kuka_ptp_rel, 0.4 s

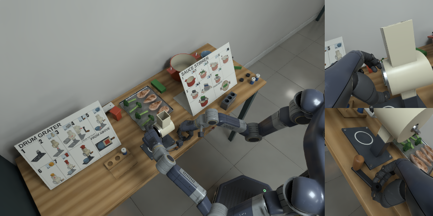R joints -8 31 -13 88 4 -80 21, 565 -34 21, -1 18 -98, 100 7 0, 15, tips 15 32 124, 24 62 125, 6 62 125, -10 40 59, -21 40 53. L joints 26 58 -49 62 81 -42 -17, 701 66 143, 24 -58 -78, -80 33 -50, 55, tips 15 -12 125, 24 -82 126, 6 -81 125, -10 -40 66, -21 -39 60. Torso joints 569. Base. Camera 421 579 1173, 24 -53 -81, -92 -40 -1

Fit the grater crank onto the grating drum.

R: PTP_REL {A1 1.14, A2 -1.02, A3 4.66, A4 10.63, A5 5.95, A6 -5.05, A7 4.65}
R: GRIP(0.0)
R: SET_thumb({thumb_x -1.1, thumb_y -5.5, thumb_z 2.8})
R: SET_index({index_x 0.4, index_y 1.5, index_z 1.7})
R: SET_middle({middle_x 0.5, middle_y 2.6, middle_z 1.4})
R: SET_ring({ring_x 0.1, ring_y 0.7, ring_z -1.4})
R: SET_little({little_x -0.1, little_y 0.3, little_z -1.1})
L: PTP_REL {A1 0.01, A2 -0.01, A3 -0.02, A4 0.05, A5 -0.04, A6 0.01, A7 0.05}
L: GRIP(54.9)
